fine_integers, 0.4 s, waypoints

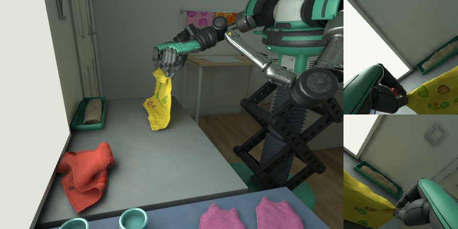R 574 -178 913, 34 -1 -94, 94 -1 34, 0, tips 15 39 125, 17 51 126, 6 45 63, -10 43 56, -22 41 51. L 574 70 935, 34 -1 -94, -94 0 -34, 0, tips 14 -36 125, 17 -50 125, 6 -45 63, -10 -43 56, -22 -42 51. Base. Camera 734 773 1089, -22 -89 -39, -97 23 2
57375,-17803,91268,20400,20210,3421,0,1471,3895,12494,1742,5114,12562,639,4516,6257,-1015,4294,5600,-2196,4147,5080,57433,7022,93480,-20315,20420,-3632,0,1424,-3550,12525,1697,-4962,12506,634,-4511,6261,-1003,-4308,5578,-2192,-4199,5087,0,0,0

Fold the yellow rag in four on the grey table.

54523,-17767,88974,20619,20445,2961,19,1647,5609,11829,1966,3400,11842,641,4448,6323,-1067,4256,5557,-2147,4124,5107,54651,6983,91091,-20564,20673,-3200,21,1662,-5443,11866,2015,-3360,11868,636,-4443,6327,-1041,-4265,5577,-2150,-4187,5107,-11,4,1
